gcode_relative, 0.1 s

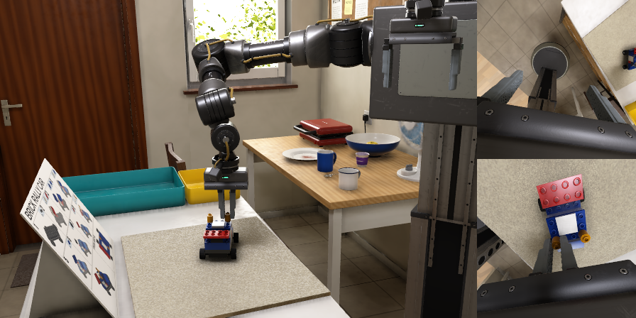R 345 -468 112, 0 0 -100, 52 -85 0, 14. L 316 -15 465, 0 0 -100, 0 -100 0, 110. Base. Camera 1257 219 560, -79 -56 -25, -57 82 -3

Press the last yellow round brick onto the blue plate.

T1 G91 G1 X0.0 Y0.6 Z-0.5 A0.0 B0.0 C0.0 S0.3
